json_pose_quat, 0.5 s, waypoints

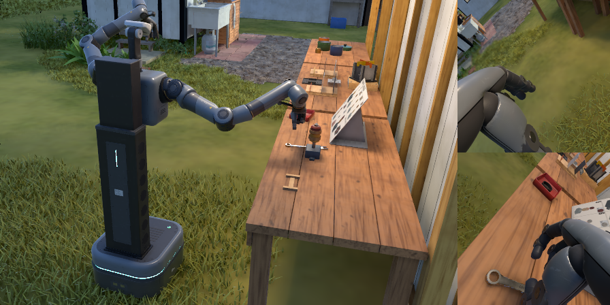R 215 -783 956, -1 -3 -100, 100 1 -1, 16, tips 17 24 107, 26 69 108, 6 43 74, -13 40 67. L 578 184 1253, 0 0 -100, -100 -1 0, 96, tips 17 13 122, 29 -106 123, 6 -107 125, -18 -107 121. Base. Camera -1837 -1078 1719, 87 27 -41, 31 -95 4
{"right": {"position": [0.215, -0.783, 0.956], "rotation": [0.005, 0.703, 0.711, -0.013], "gripper": 0.016, "thumb": [0.017, 0.024, 0.107], "index": [0.026, 0.069, 0.108], "middle": [0.006, 0.043, 0.074], "ring": [-0.013, 0.040, 0.067]}, "left": {"position": [0.578, 0.184, 1.253], "rotation": [0.002, 0.709, -0.705, 0.001], "gripper": 0.096, "thumb": [0.017, 0.013, 0.122], "index": [0.029, -0.106, 0.123], "middle": [0.006, -0.107, 0.125], "ring": [-0.018, -0.107, 0.121]}, "base": [0.000, 0.000, 0.000]}

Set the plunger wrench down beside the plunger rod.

{"right": {"position": [0.224, -0.785, 0.906], "rotation": [-0.001, 0.680, 0.733, -0.008], "gripper": 0.013, "index": [0.026, 0.067, 0.109], "middle": [0.006, 0.044, 0.075]}}
